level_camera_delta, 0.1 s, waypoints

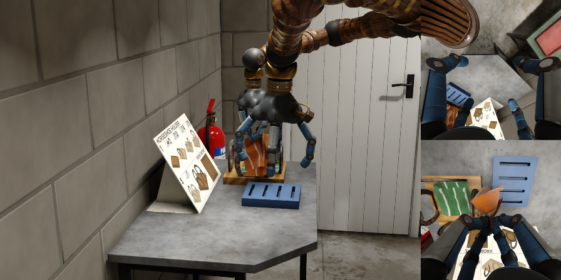R 150 464 1800, 0 100 0, -83 0 -56, 3, tips 0 -14 178, 15 2 177, 1 8 180, -14 1 180. L 154 379 1227, -6 99 10, -21 8 -97, 137, tips 0 79 179, 79 0 179, 0 -78 179, -79 0 178. Base. Camera 682, -1 26 97, 100 3 0

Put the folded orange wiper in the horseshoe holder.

R501500530501500500497t500507496i493498497m499487493r513499493 L500500500500500500501t500500500i500500500m500500500r500500500 B500501500
